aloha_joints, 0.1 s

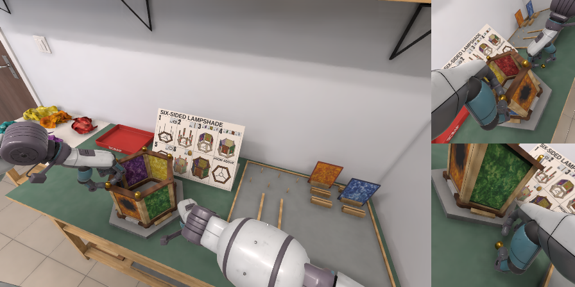R joints 34 57 -70 119 13 -47 55, 484 -168 21, 5 3 -100, 92 39 6, 17, tips 24 30 133, 32 80 136, 9 55 85. L joints 31 47 -42 128 45 -66 11, 498 95 191, 3 -3 -100, -69 72 -5, 4, tips 24 -39 133, 27 -71 135, 9 -56 78. Torso joints 567. Base. Camera 105 -287 723, 78 7 -62, 12 -99 5
[0.535, 0.828, -0.736, 2.229, 0.789, -1.146, 0.195, 0.04, 0.024, -0.039, 0.133, 0.027, -0.071, 0.135, 0.009, -0.056, 0.078, 0.601, 0.999, -1.216, 2.069, 0.221, -0.813, 0.952, 0.15, 0.024, 0.030, 0.133, 0.032, 0.080, 0.136, 0.009, 0.055, 0.085, 0.567, 0.000, 0.000, 0.000]

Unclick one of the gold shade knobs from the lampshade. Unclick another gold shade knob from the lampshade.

[0.535, 0.827, -0.737, 2.229, 0.788, -1.147, 0.196, 0.00, 0.027, -0.053, 0.127, 0.029, -0.058, 0.129, 0.009, -0.056, 0.078, 0.633, 1.037, -1.196, 2.144, 0.285, -0.865, 0.932, 0.18, 0.024, 0.028, 0.133, 0.026, 0.085, 0.136, 0.009, 0.055, 0.092, 0.567, 0.000, 0.000, 0.000]
